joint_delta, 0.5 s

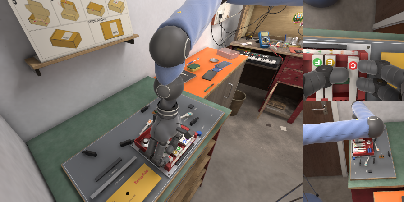R joints 92 26 -104 107 -70 -1 107, 688 -4 56, -1 12 -99, 44 89 10, 11, tips 0 -19 159, 15 15 161, -15 15 160. Torso joints 703. Camera 629 293 524, 25 -75 -60, -96 -29 -4

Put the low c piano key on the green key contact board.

R498500499498501498499489t500502500i500497499m500497499
